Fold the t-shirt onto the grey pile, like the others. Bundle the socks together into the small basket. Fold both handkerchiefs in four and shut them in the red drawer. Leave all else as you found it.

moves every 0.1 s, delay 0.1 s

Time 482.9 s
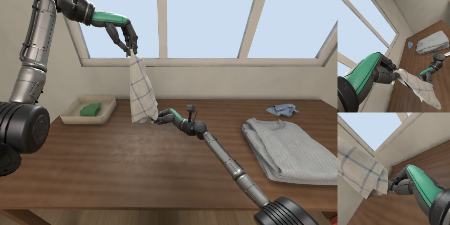C537 R484599374403523502501496600000t515540626i521550626m503547626r487547622l472549609e566594272 L467529375533593516417536458000t515461625i521446625m504449627r487453621l472451610e425545296 E500532

R525478499504501486500 L474521500500496501500
R523477498504501485500 L478523499500496501500
R521476498504501485500 L483523499499496501500
R520476498504501486500 L489524500499495501500
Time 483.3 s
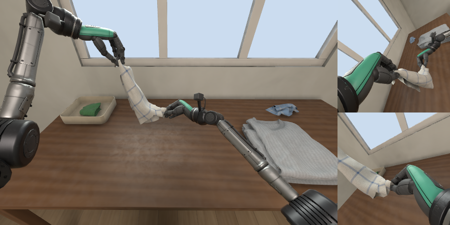C537 R496591374410543506501489599000t515540626i521551626m503547626r487547622l472549609e579588274 L455538375530594518419535453000t515461625i521446625m504449627r487453621l472451610e419552293 E500532

R519475498504501486500 L493526500499494501500
R517473498504502485500 L495528500499493501500
R516472498504503485500 L496529500499493501500
R515471498504503485500 L497531499499493501500
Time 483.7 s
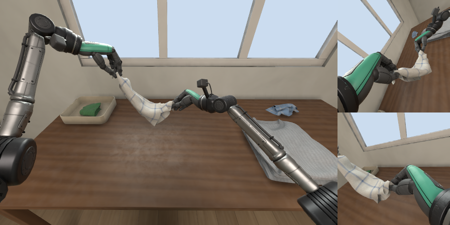C537 R504581373421561511501483599000t515540626i521551626m503547626r487547622l472549609e586582276 L451550375527594519423533445000t515461625i521446625m504449627r487453621l472451610e416561289 E500532

R514470498504503485500 L498532499500493501500
R511469498505503485500 L498531500500493501500
R508469498505503485500 L499530500499493501500
R504469498504503485500 L500528500498493501500
